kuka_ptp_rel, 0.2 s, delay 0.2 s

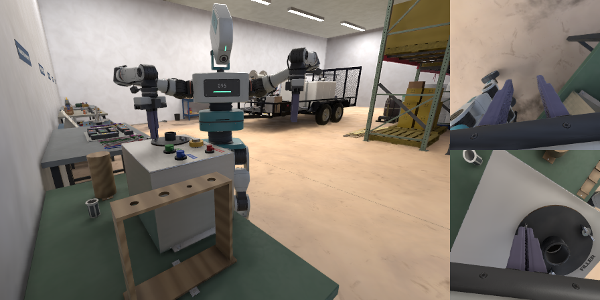R joints 116 62 -111 103 -78 89 168, 445 -330 330, 0 0 -100, -78 63 0, 2. L joints 130 50 -122 97 -66 88 -69, 462 290 388, 0 0 -100, 95 -33 0, 47. Torso joints 398. Base. Camera 1362 -122 522, -95 10 -28, 11 99 -2

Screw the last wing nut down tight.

R: PTP_REL {A1 0.00, A2 0.00, A3 0.00, A4 0.00, A5 0.00, A6 0.00, A7 0.09}
R: GRIP(45.4)
